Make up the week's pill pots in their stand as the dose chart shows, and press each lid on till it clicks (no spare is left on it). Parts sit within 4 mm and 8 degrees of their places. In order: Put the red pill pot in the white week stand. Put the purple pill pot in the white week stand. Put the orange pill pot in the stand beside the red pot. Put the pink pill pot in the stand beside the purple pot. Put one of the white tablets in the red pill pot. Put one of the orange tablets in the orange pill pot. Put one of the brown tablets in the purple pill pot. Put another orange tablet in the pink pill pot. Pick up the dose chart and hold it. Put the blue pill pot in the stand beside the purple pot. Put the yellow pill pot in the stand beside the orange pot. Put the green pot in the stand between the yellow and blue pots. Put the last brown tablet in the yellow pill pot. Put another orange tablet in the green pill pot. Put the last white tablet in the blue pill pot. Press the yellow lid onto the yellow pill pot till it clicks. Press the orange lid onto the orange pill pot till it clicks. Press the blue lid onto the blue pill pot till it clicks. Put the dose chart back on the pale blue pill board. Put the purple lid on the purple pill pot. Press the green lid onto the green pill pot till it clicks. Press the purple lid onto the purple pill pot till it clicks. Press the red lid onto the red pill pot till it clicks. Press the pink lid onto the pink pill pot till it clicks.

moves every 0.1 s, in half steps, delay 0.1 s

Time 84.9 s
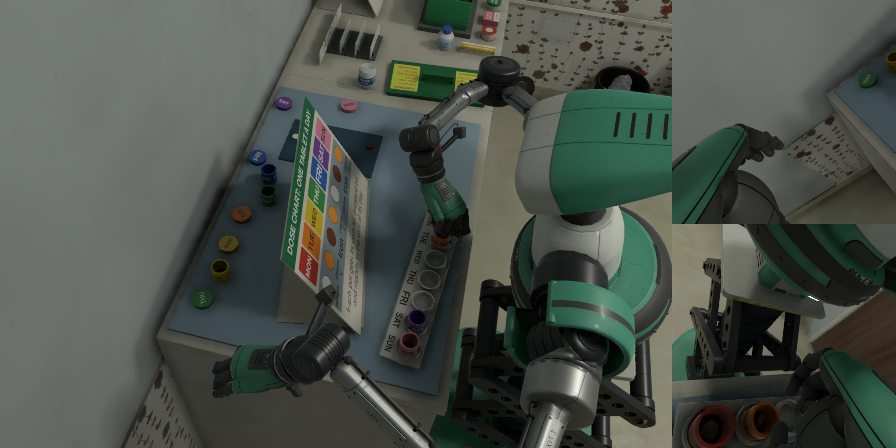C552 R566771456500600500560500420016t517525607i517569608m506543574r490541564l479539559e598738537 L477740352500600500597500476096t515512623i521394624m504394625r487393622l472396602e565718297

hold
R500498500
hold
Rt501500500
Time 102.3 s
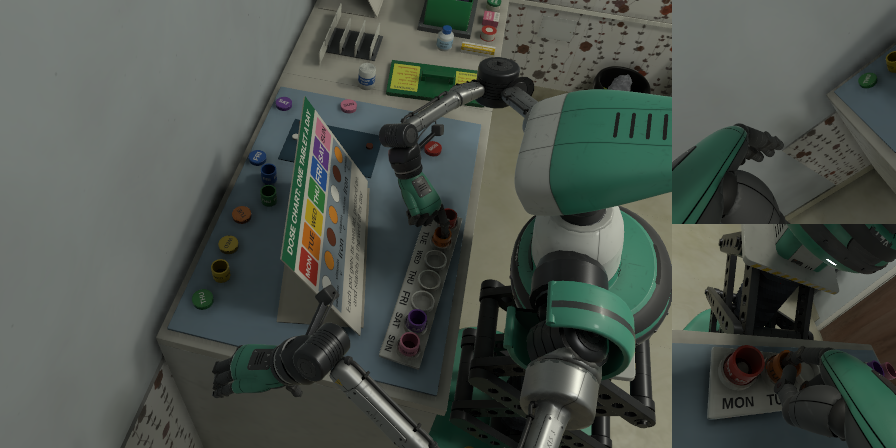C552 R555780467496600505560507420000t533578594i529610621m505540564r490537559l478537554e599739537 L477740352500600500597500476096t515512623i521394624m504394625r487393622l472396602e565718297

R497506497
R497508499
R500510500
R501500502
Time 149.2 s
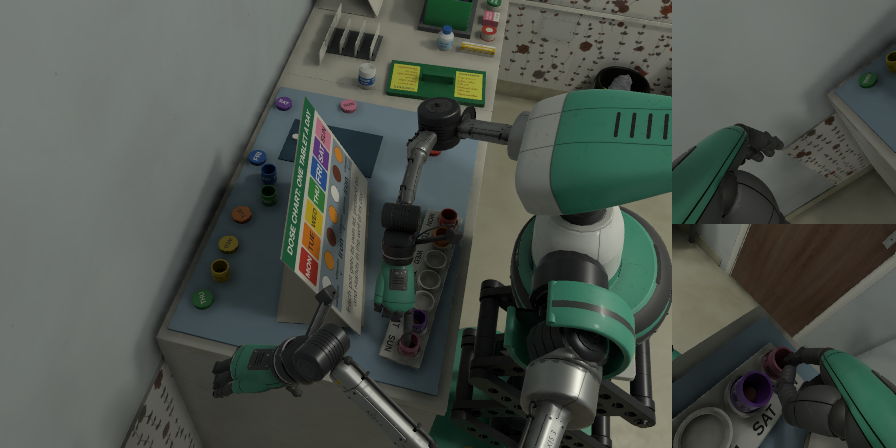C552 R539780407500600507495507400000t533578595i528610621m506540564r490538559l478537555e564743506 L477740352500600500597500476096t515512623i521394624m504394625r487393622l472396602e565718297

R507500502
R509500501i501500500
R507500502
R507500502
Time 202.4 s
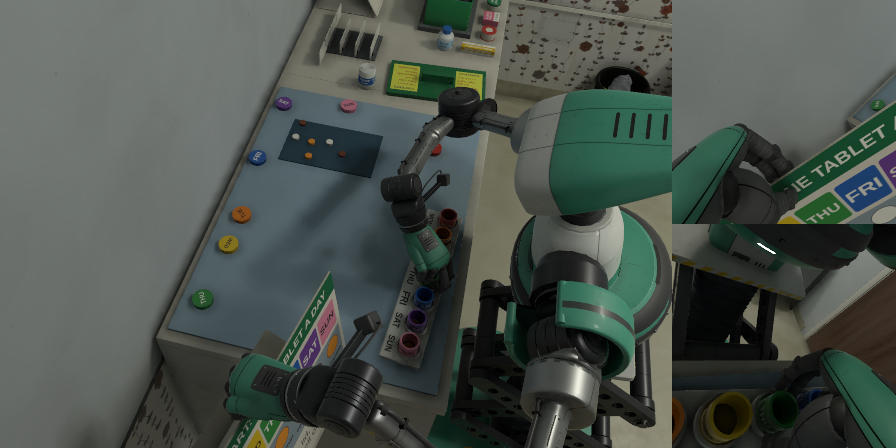C552 R556781432500600500560500420046t515517624i524577625m506577625r490540561l478540555e577748521 L481702330487599506589514457000t514461624i524447625m505447625r490457556l478458551e567714297

Rl501500504
hold
Rr500500502
R501496502
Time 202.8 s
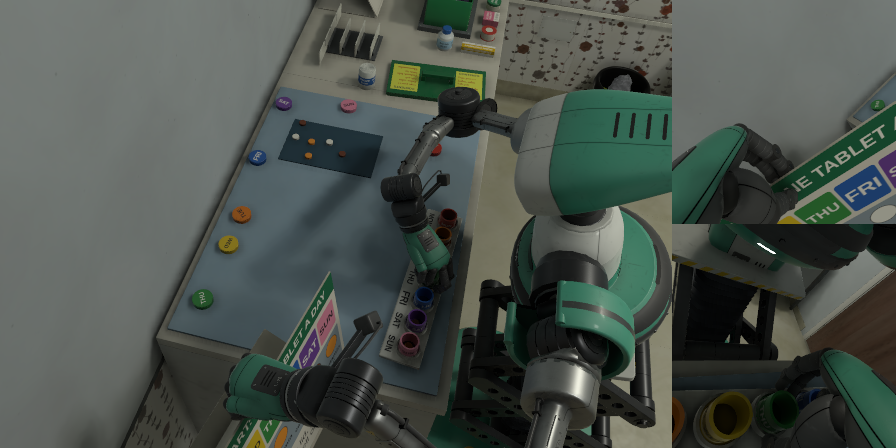C552 R556781432500600500560500420046t515517624i524577625m506577625r490541565l479539559e577748521 L481702330487599506589514457000t514461624i524447625m505447625r490457556l478458551e567714297

R501476502
R498456505
R484450521
R467456538
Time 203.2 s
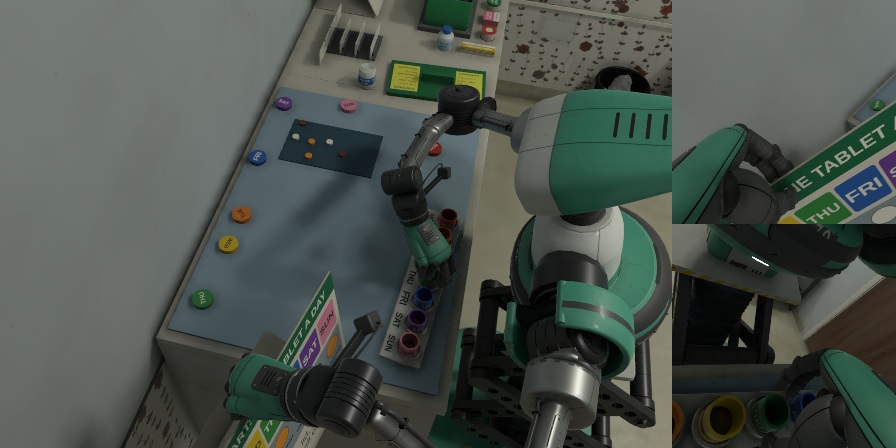C552 R556775432500600500560500420046t515517624i524577625m506577625r490541566l479539560e577746521 L481702330487599506589514457000t514461624i524447625m505447625r490457556l478458551e567714297

R461466544
R465476538
R480486522
Re499490504
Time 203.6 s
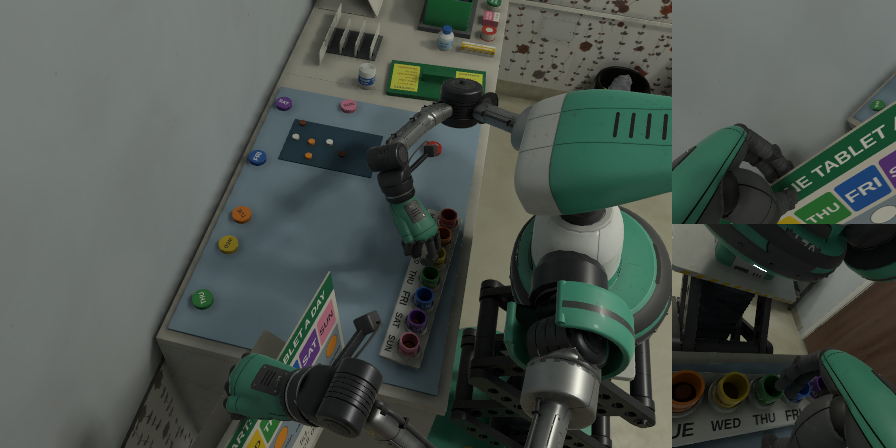C552 R549769440500600500560500420046t515517624i524577625m506577625r490541566l479539560e577743523 L481702330487599506589514457000t514461624i524447625m505447625r490457556l478458551e567714297

hold
hold
R500500500
Rt501496501i499504501m500496498
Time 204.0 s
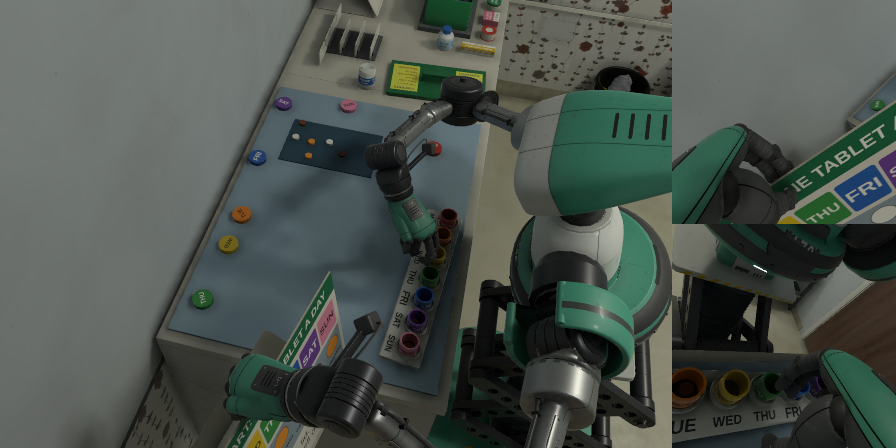C552 R548768441500600500560500420046t515517624i524577625m506577625r490541566l479539560e577741523 L481702330487599506589514457000t514461624i524447625m505447625r490457556l478458551e567714297

Rt500488501i496513501m499480487
Rt500479500i494522500m499472472
Rt500477498i494521498m500474459
Rt501483498i495514497m501487466
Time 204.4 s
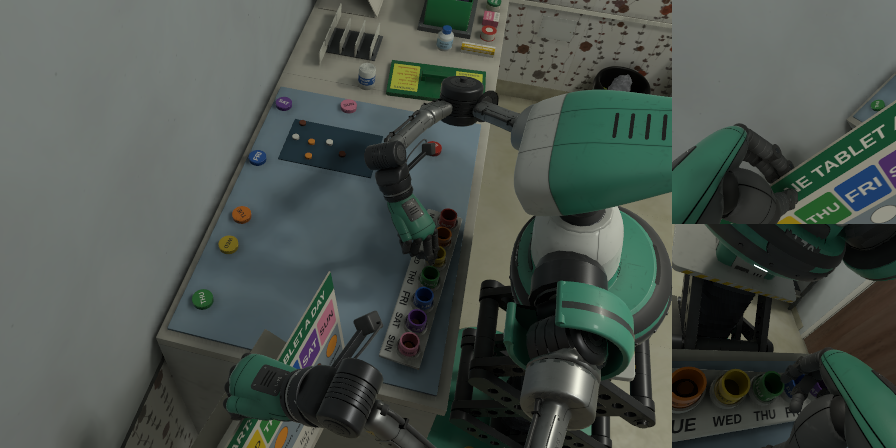C552 R548769441500600500560500420055t515505625i520592627m505557610r490541566l479539560e577741523 L481702330487599506589515457000t514461624i524447625m505447625r490457556l478458551e567714297

Rt500491498m501496480
Rm500499492
hold
Rm500500499 Lt500489496m500507496
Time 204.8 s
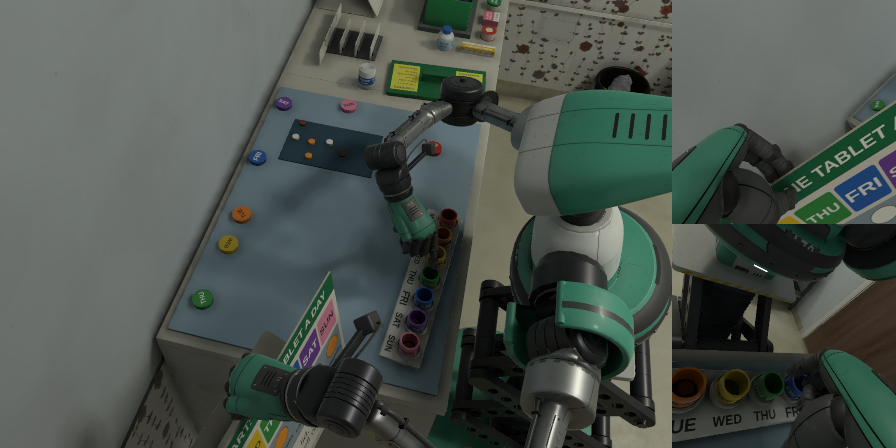C552 R548769441500600500560500420071t515488623i516604624m506543575r490541566l479539560e577741523 L481702330487599506589514457000t514461624i524447625m505447625r490457556l478458551e567714297

R499500504t500507502i499498501
R490500525500504500500t500513502i499492501
R477502553500512500500t500515500i500488501
R466504576500520500500t500511496i500487496
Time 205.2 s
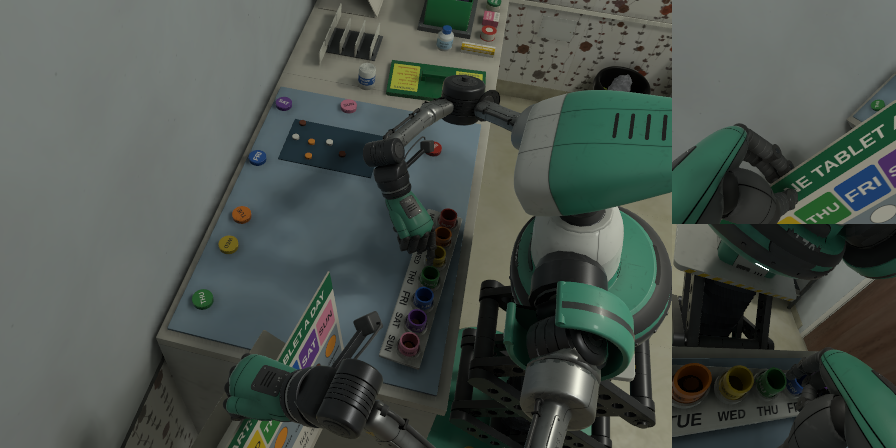C552 R547769444500600500558500419059t515497625i515598626m506544574r490541566l479539560e578741524 L481702330487599506589515457000t514461624i524447625m505448624r490457556l478458551e567714297

R463506590500524500500t500509492i500489491
R460506595501528502500t501511485i501489484
R460506594501534502500t501510486i501490486
R459506592500536500500t501511490i501490492e546484528
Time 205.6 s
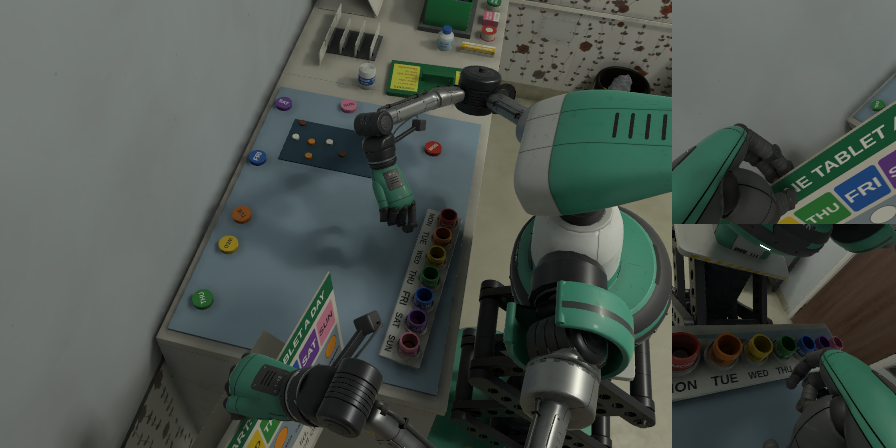C552 R540770461500600500545500411037t516511616i515582616m506544574r490541566l479539560e588741531 L481702330487599506589515457000t514461624i524447625m505448624r490457556l478458551e567714297

R460506589502536499500t501509496i501493499
R461504586503536501500t500507498i500500499m500500499r500500499
R464506583501536502500t500499500i500498500m500501500r499500500
R464506583500536500500t500501500i500496500m500500501
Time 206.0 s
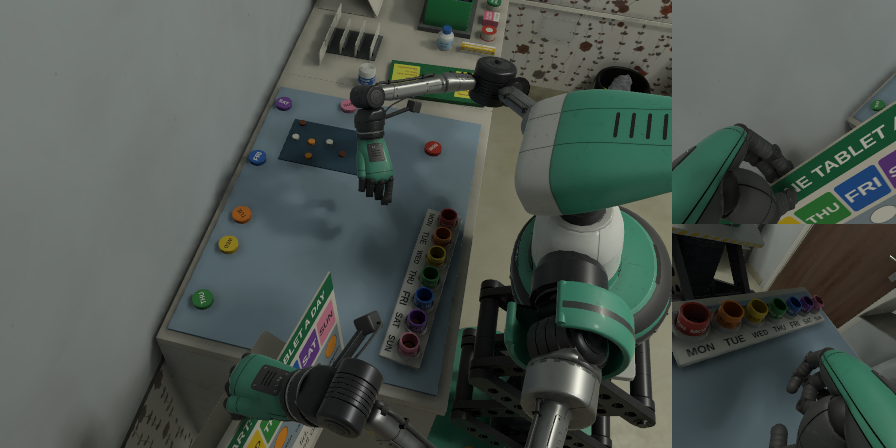C552 R531771479500600500520500402021t517523606i517573608m506544574r490541566l479539560e597738536 L481702330487599506589515457000t514461624i524447625m505448624r490457556l478458551e567714297

R463506586500536500500m500500501
R461504587501536502500t500503500
R462504588503534501500t500502499i500497498m500500499
R461506591502534499500t501500500i500499500
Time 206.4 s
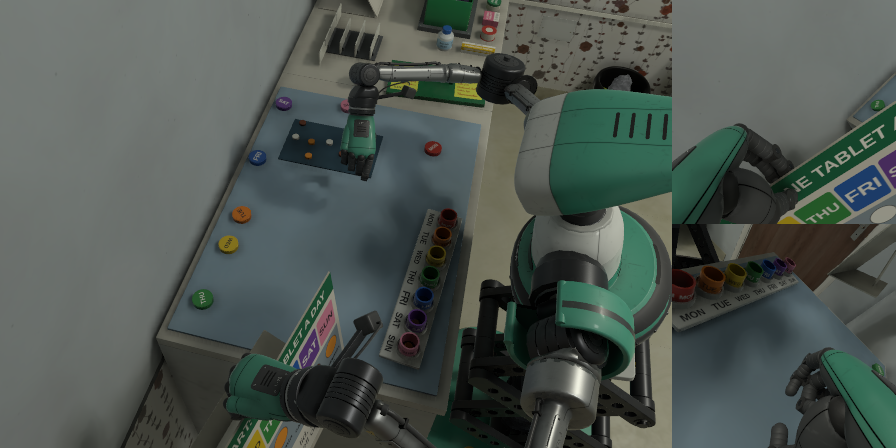C552 R522772500499600499490499400018t517524606i517569608m506544575r490541566l479539560e601737538 L481702330487599506589515457000t514461624i524447625m505448624r490457556l478458551e567714297

R459508592500532500500t501500500i500498500e496492499
R461514585501528502500t501504499i501495499m500500498r500500498l500500498
R466518576503522501500t500501500i500501500m500500501r501500500l500499500
R474526558503516501500m500500501
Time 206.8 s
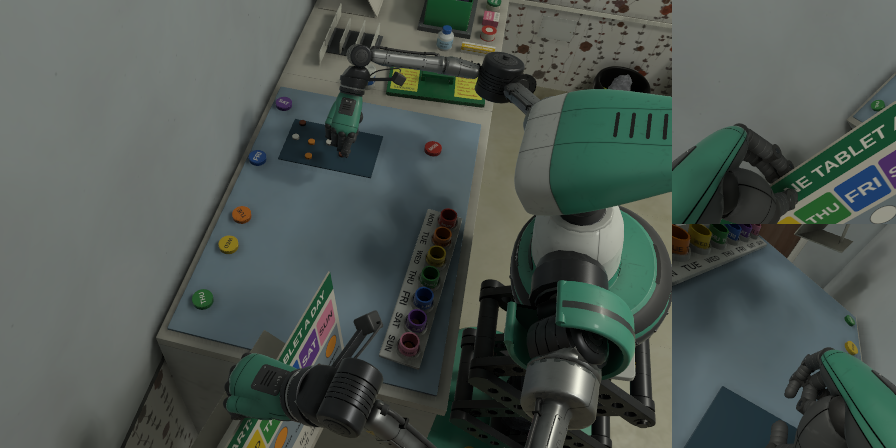C552 R515774517500600499470499404015t518525606i517566607m506544573r490541565l479539559e600736538 L481702330487599506589515457000t514461624i524447625m505448624r490457556l478458551e567714297

R481530541501512502500r500500501l500500501
R491522522
R498508507
hold
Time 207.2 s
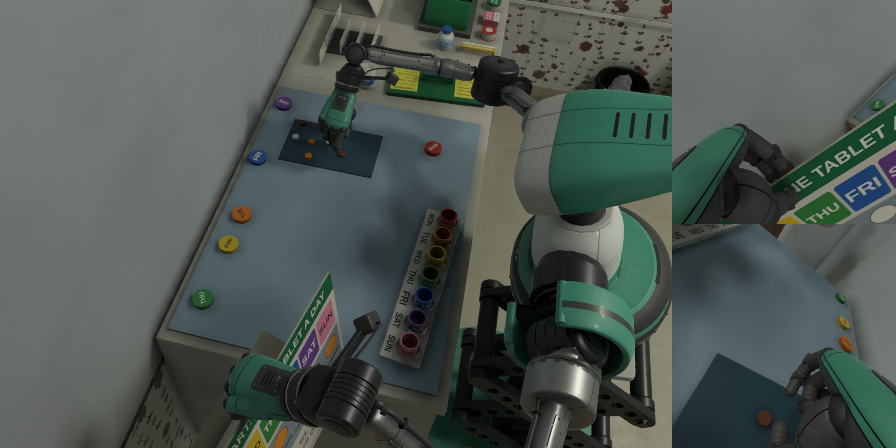C552 R510780526500600499462499408016t517525606i517569608m506544574r490540566l478539560e598738537 L481702330487599506589514457000t514461624i524447625m505448624r490457556l478458551e567714297

R502498499502502499500
hold
R500500500500500500500
R500500500
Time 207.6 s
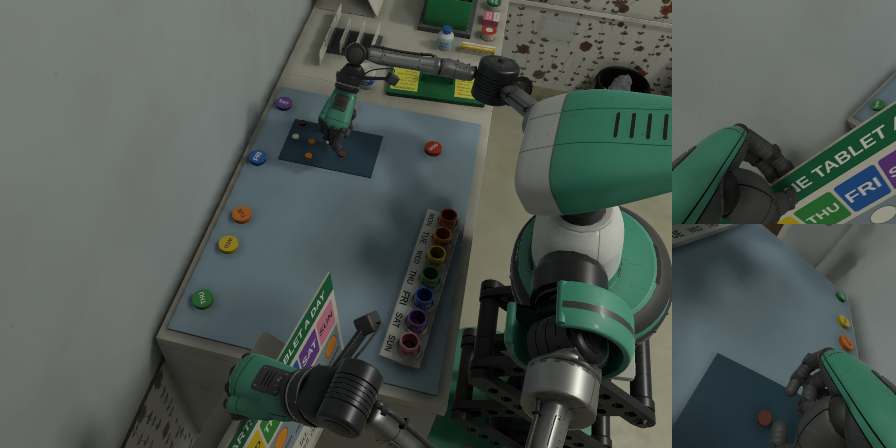C552 R511780526500600500461500408016t517525606i517569608m506544574r490540566l478539560e598738537 L481702330487599506589514457000t514461624i524447625m505448624r490457556l478458551e567714297

hold
R502500499
R503518501
R503538503
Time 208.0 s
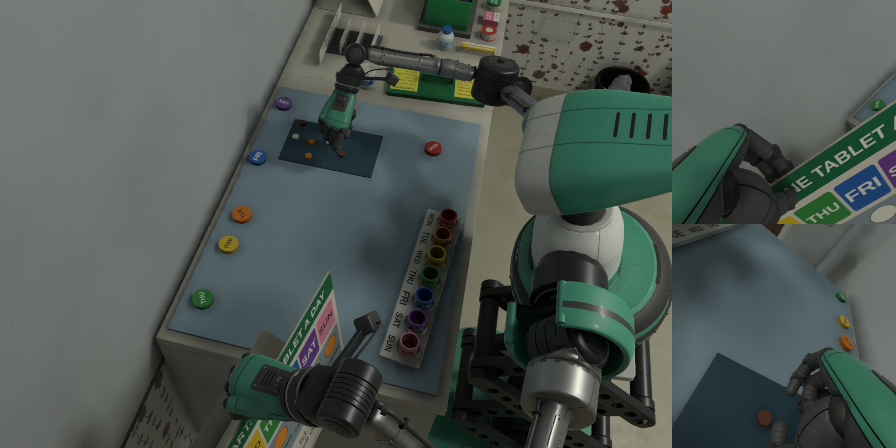C552 R510780526500600500461500408016t517525606i517569608m506544574r490540566l478539560e598738537 L481702330487599506589514457000t514461624i524447625m505448624r490457556l478458551e567714297

R503546501
R502540499t500502500i500498500
R502524499t500505500i500495500
R500510500
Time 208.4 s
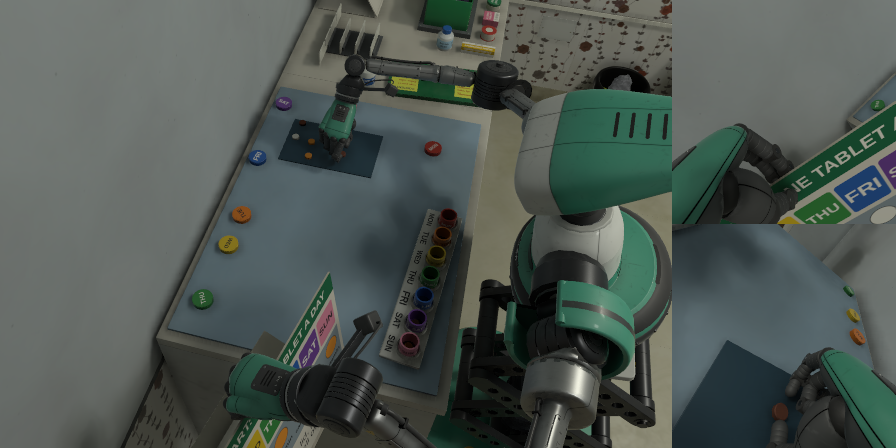C552 R511789526500600500461500408015t517526606i517568608m506544574r490540566l478539560e598741536 L481702330487599506589514457000t514461624i524447625m505448624r490457556l478458551e567714297

R500502500i501495500
Ri501495500
Rt500501500i500495500
Rt500502500i500495500
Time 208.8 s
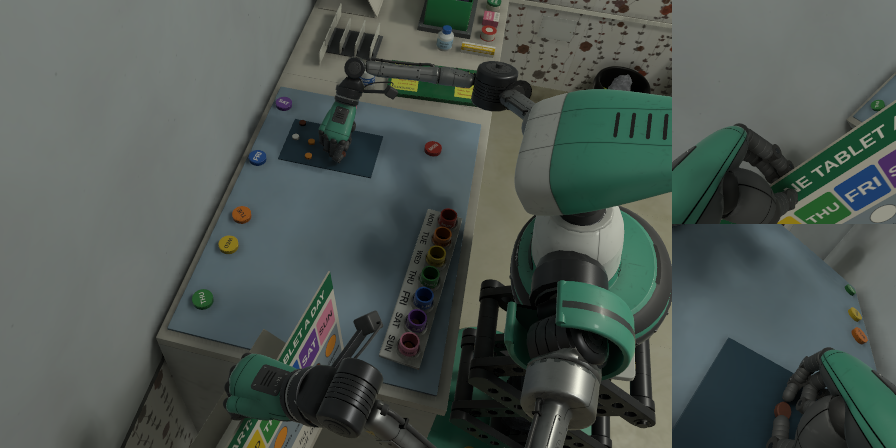C552 R511790526500600500461500408007t517531606i518561608m506544574r490540566l478539560e598741536 L481702330487599506589514457000t514461624i524447625m505448624r490457556l478458551e567714297

Rt500503500i500495500
Rt500500499i500499499
Rt501504498i501495497m500500498r500500499l501500498
Rt501508496i502492495m500500497r500500497
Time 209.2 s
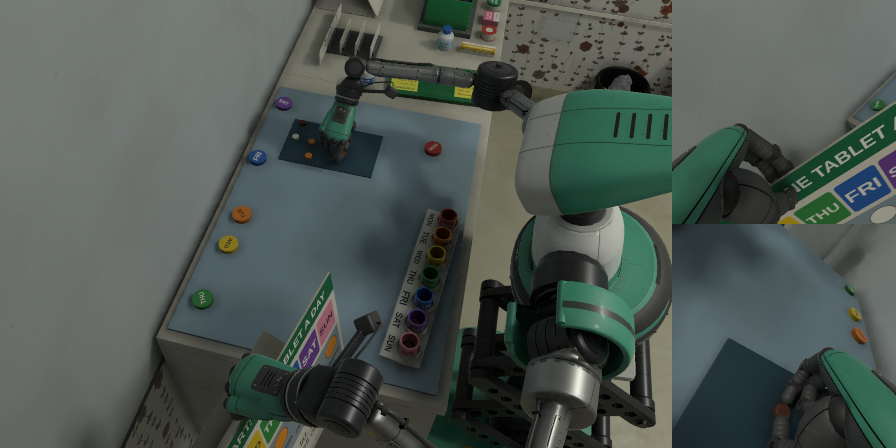C552 R511790526500600500461500408006t517531606i518559608m506544574r490540566l478539560e598741536 L481702330487599506589515457000t514461624i524447625m505448624r490457556l478458551e567714297

Rt501509496i502491495m500500497l501500497
Rm500500497r500500497
R501498502m500500497r500500497l501500497
R501480502m500500497r500500497
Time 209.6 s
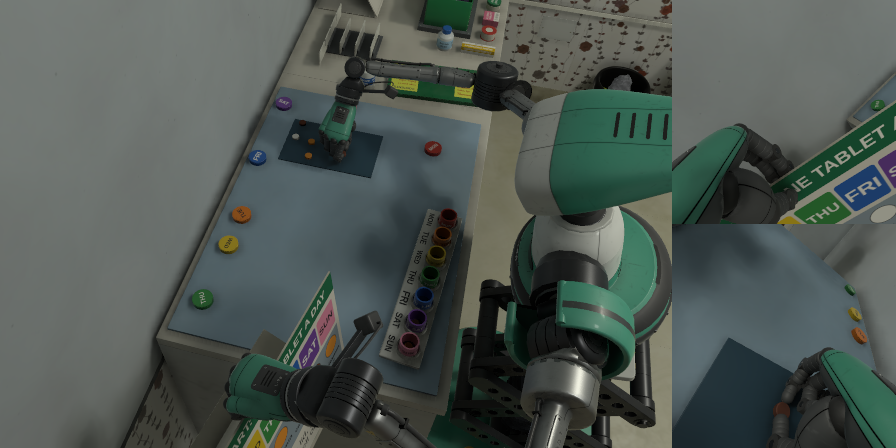C552 R511790526500600500461500408005t518532607i519560608m506544570r490540562l479539556e598741536 L481702330487599506589515457000t514461624i524447625m505448624r490457556l478458551e567714297

R501456497500498500500
R510432486500494500500m500500497r500501497l500500498e503474508
R521424469500488500500e508472510
R533438445500482500500m500500497r500501497l500501498
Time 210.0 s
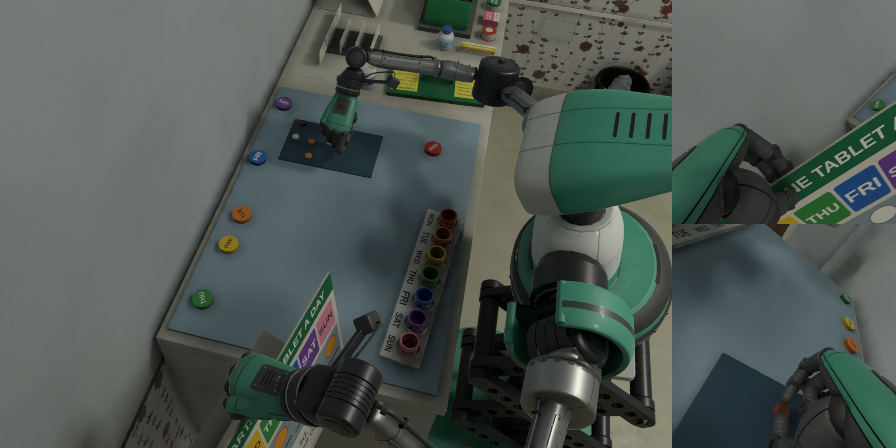C552 R511782525500600500463500407005t518532607i519560608m506544567r490540559l479539554e599738537 L481702330487599506589514457000t514461624i524447625m505448624r490457556l478458551e567714297

R547464423499478498500
R556482414499476498500m500501498r499501498l500501499
R556488409497474499500
R556490409497470499500
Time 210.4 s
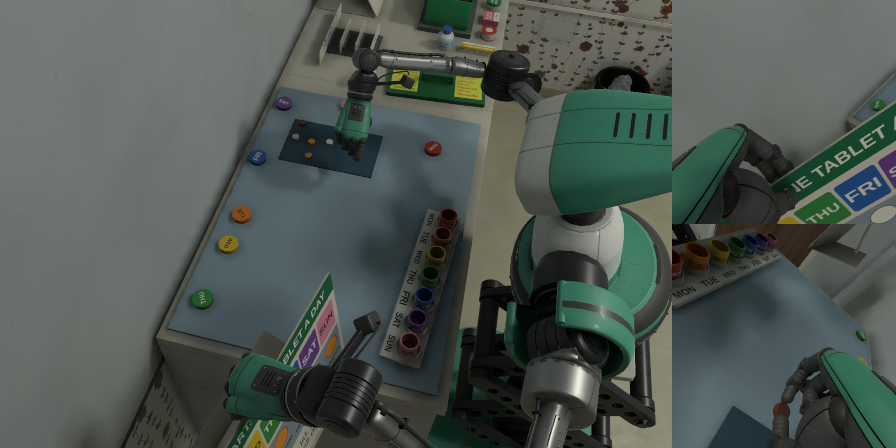C552 R520773511500600501477501403005t518532607i519560608m506544564r490541557l479540552e604736539 L481702330487599506589514457000t514461624i524447625m505448624r490457556l478458551e567714297

R556492409499468498500r500502499l500501499
R558492409499468498500e503498501
R557492407497468499500e498498501
R556492407498468501500
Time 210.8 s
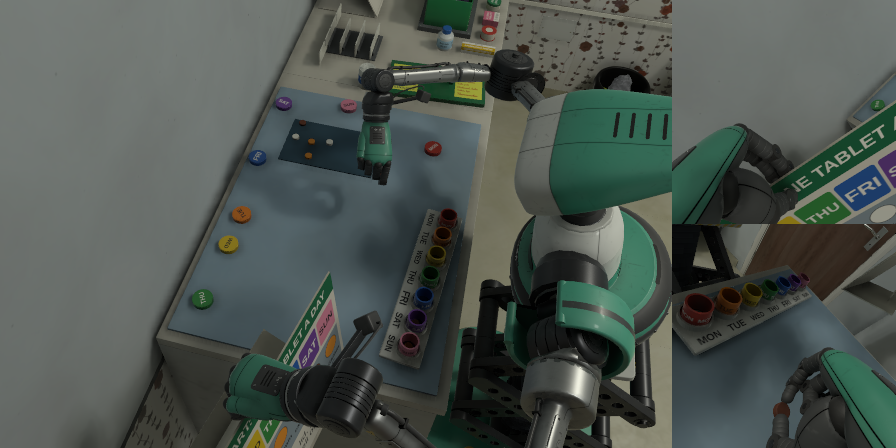C552 R533771489500600501502501400006t518532607i519560608m506545563r490543556l478541551e606736540 L481702330487599506589514457000t514461624i524447625m505448624r490457556l478458551e567714297

R556492407497470499500
R556492409497470499500
R556492409499470498500
R556492409499472498500
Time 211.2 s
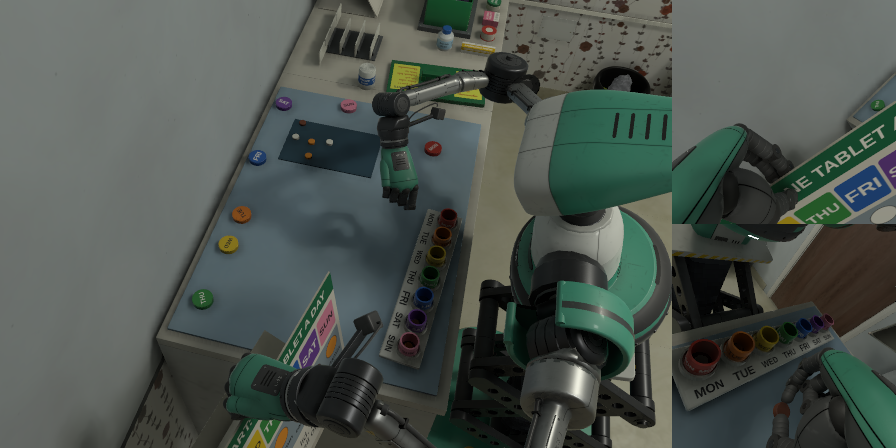C552 R545769470500600500524500403006t518532607i519560608m506545563r490543555l478542551e603737539 L481702330487599506589514457000t514461624i524447625m505448624r490457556l478458551e567714297

R554494410497476499500
R551498418498480501500e462506482
R547502425498482501500
R539506437498486501500
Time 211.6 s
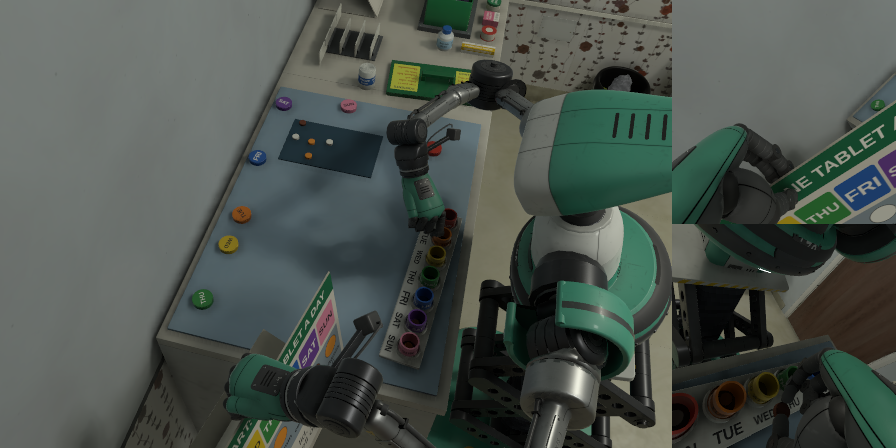C552 R556769452500600501540501409006t518532607i519560608m506545563r490543555l478542551e595739535 L481702330487599506589514457000t514461624i524447625m505448624r490457556l478458551e567714297

R533512450499492498500
R519508472499496498500
hold
R502500499
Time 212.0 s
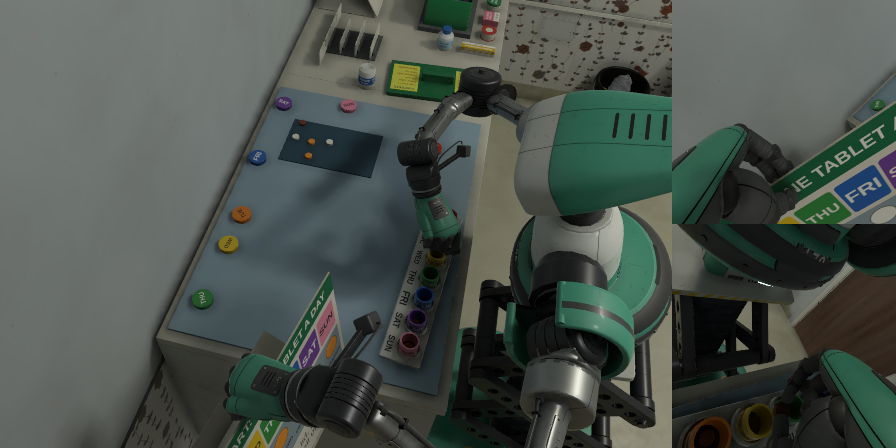C552 R561771443501600501546500411006t518532607i519560608m506545563r490543555l478542551e589742532 L481702330487599506589514457000t514461624i524447625m505448624r490457556l478458551e567714297

hold
R501502502
R502516506498500501500
R506536511499500503500
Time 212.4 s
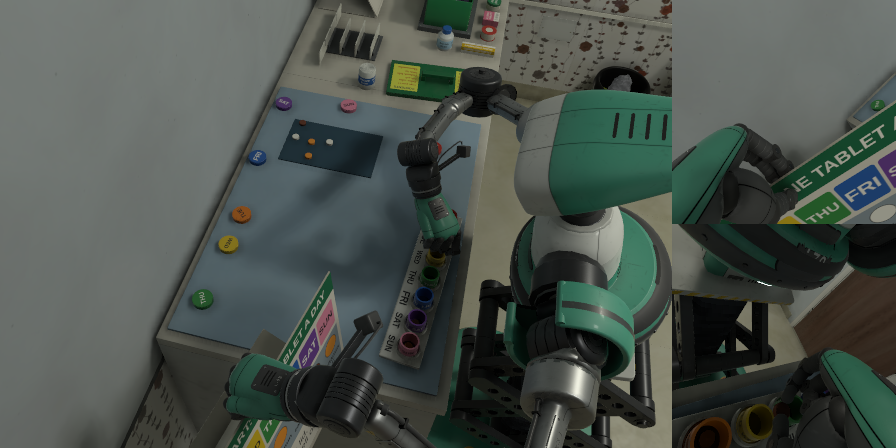C552 R561771443501600500546500411006t518532607i519560608m506545563r490543555l478542551e589742532 L481702330487599506589515457000t514461624i524447625m505448624r490457556l478458551e567714297

R506542511
R502534506
R500520500
R500510500t500507496i501493496
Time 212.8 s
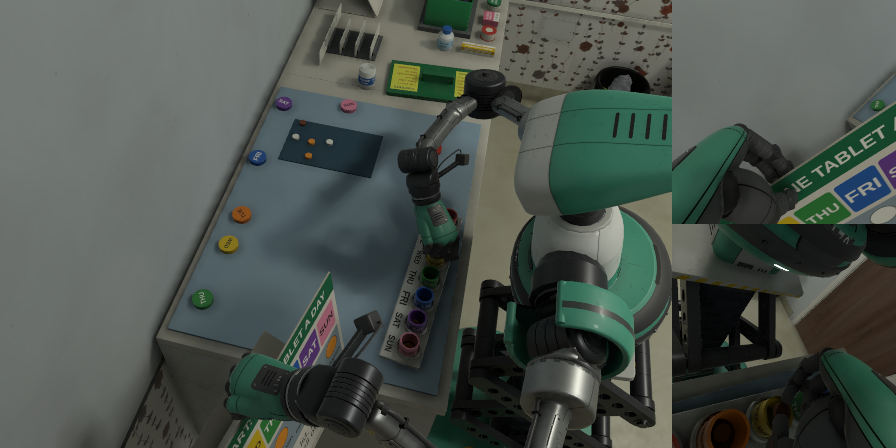C552 R562779444500600500546500411006t518532607i519560608m506545563r490543555l478542551e592744533 L481702330487599506589514457000t514461624i524447625m505448624r490457556l478458551e567714297

Rt500503499i500497499
Rt500499500i500501500
Rt500498500
Rt500497501i500502500
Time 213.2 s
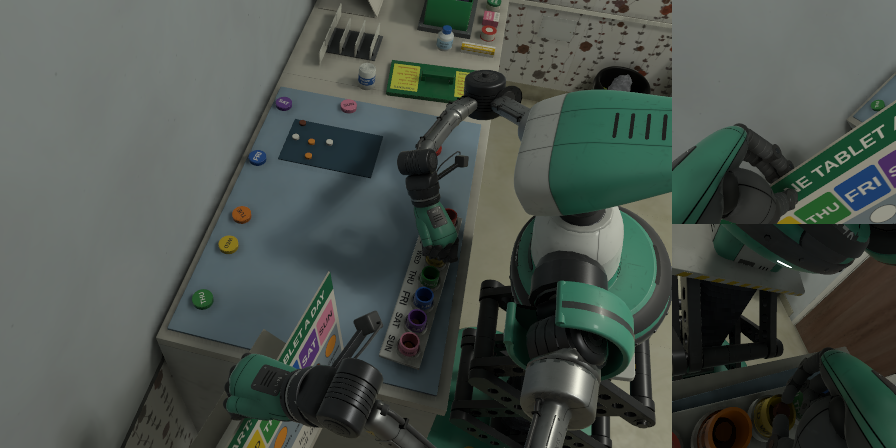C552 R562780444500600500546500411006t518531607i518560608m506545563r490543555l478542551e593745533 L481702330487599506589515457000t514461624i524447625m505448624r490457556l478458551e567714297

Rt500495500i499507500m500499504r500499502l500499501
Rt500495499i499508499m500499507r500498506l501498505
Rm500499507r500498504l500499504
Rm500500506r500497504l500499503
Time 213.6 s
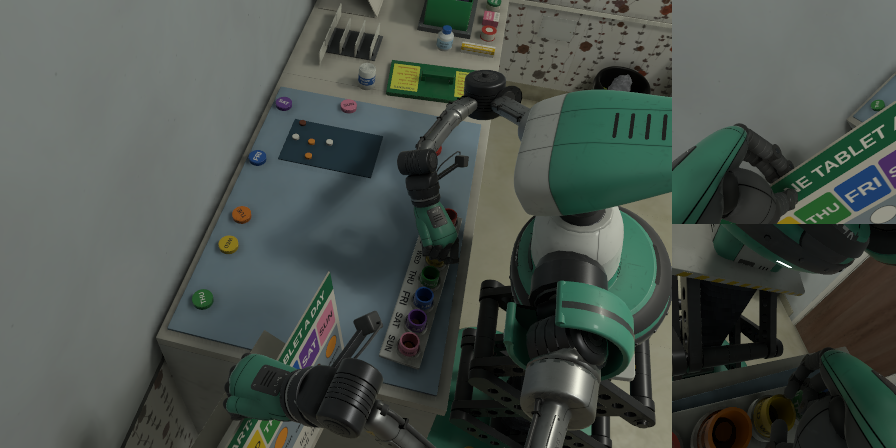C552 R562780444500600500546500411014t518526607i518566608m506544567r490542558l478540553e593745533 L481702330487599506589514457000t514461624i524447625m505448624r490457556l478458551e567714297

Rt499500500m500500504r500498504l500500502
R502496499
R501474496l501500502
R498448494m500500501r500500502
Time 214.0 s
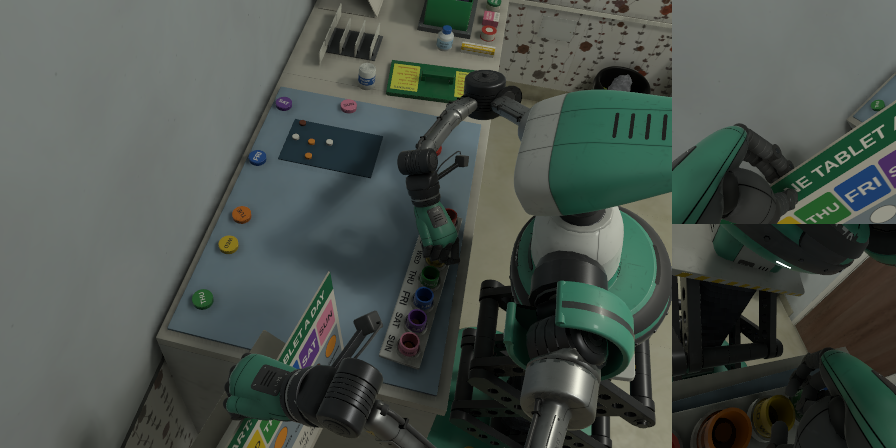C552 R562779444500600500546500411016t517525606i518569607m506543574r490539564l478540557e593745533 L481702330487599506589514457000t514461624i524447625m505448624r490457556l478458551e567714297

R495438487l500500502e471476491
R494444479r500501501l500500502e465478487
R496466482r500501501e474486488
R497486492
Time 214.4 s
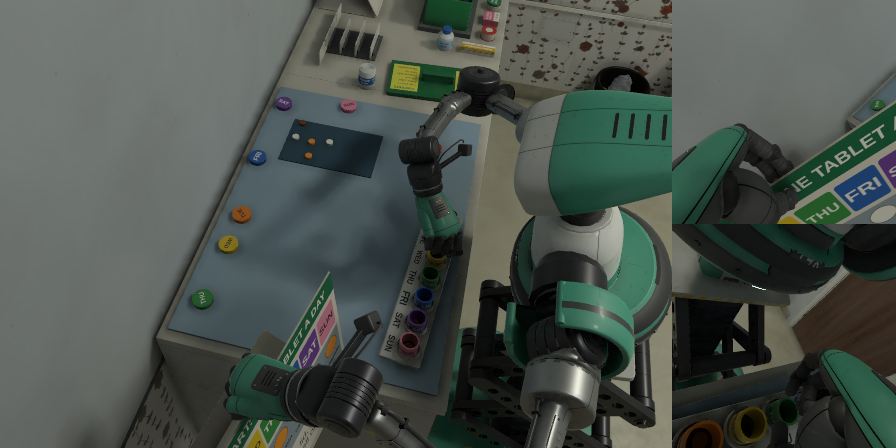C552 R561767441499600500546500411016t517525606i518569607m506543574r490540565l478539559e587741531 L481702330487599506589514457000t514461624i524447625m505448624r490457556l478458551e567714297

hold
hold
R482504526500506500500
R458506549500514500500
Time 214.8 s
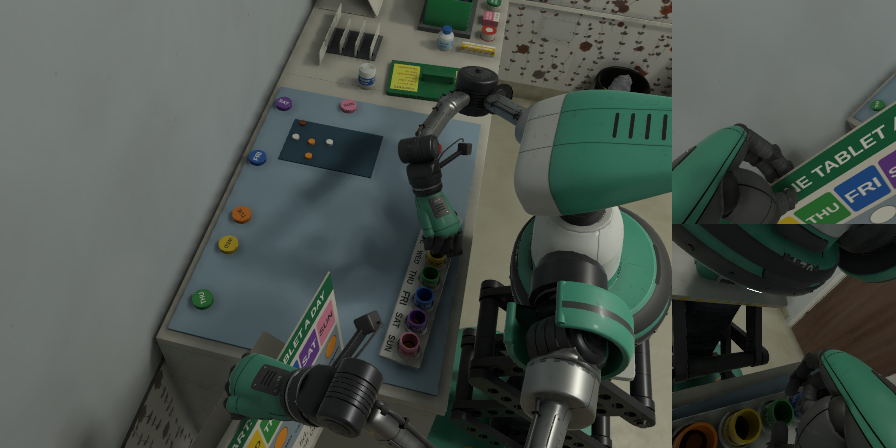C552 R560767440500600500546500411016t517525606i518569607m506543574r490540566l478539559e586740530 L481702330487599506589514457000t514461624i524447625m505448624r490457556l478458551e567714297

R442506570500524500500
R436506576500530500500
R433508580500534500500
R434508577500536500500 Lt501488496i498506498m500506497
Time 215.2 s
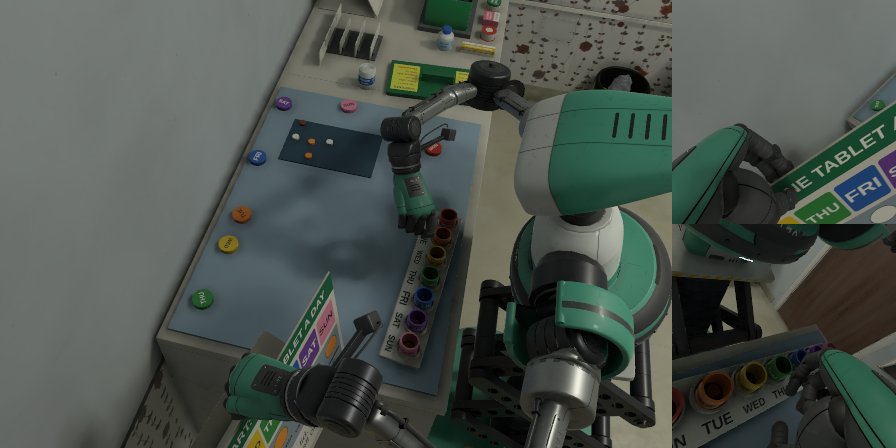C552 R549768454500600500531500405016t517525606i518569607m506543574r490540566l478539559e593739535 L481702330487599506589514457000t514461624i524447625m505448624r490457556l478458551e567714297

R438506574503536501500
R441506571503536501500e523486511
R444506567500538500500
R445506565500538500500
